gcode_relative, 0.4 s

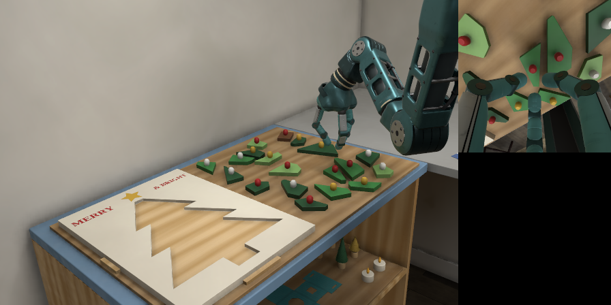R 422 -137 107, 0 -2 -100, -90 -44 1, 24, tips 0 -20 153, 17 10 152, -17 10 152. Base. Camera -279 785 566, 72 -58 -39, -64 -76 -6

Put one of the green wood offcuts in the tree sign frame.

G91 G1 X-1.2 Y3.7 Z1.0 A0.6 B0.2 C-0.5 S23.7
